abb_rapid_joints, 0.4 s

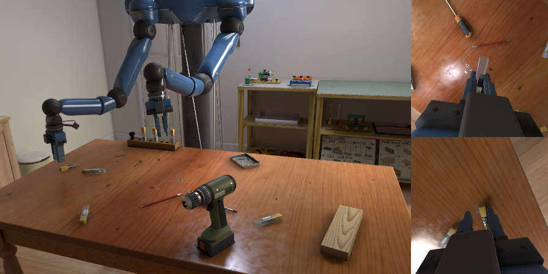R joints 37 28 72 0 -98 3, 503 -540 816, 3 -3 -100, -65 -76 0, 34. L joints -29 45 69 -13 -105 41, 647 -42 972, 23 12 -97, 29 -96 -5, 16. Torso joints 656. Base. Camera 1844 217 1367, -94 -8 -32, -7 100 -3
T_ROB_R: MoveAbsJ [37.4,28.3,72.1,-0.1,-98.0,2.9], vmax, fine, tool0;
T_ROB_R: g_MoveTo 33.6;
T_ROB_L: MoveAbsJ [-28.9,45.3,68.8,-12.9,-105.2,41.1], vmax, fine, tool0;
T_ROB_L: g_MoveTo 15.7;
Set_torso [656.4];
Set_base [0.0,0.0,0.0];

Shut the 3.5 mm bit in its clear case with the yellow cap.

T_ROB_R: MoveAbsJ [38.1,28.1,66.2,-0.1,-91.9,2.4], vmax, fine, tool0;
T_ROB_L: g_MoveTo 0.0;
Set_base [0.0,-0.1,0.0];
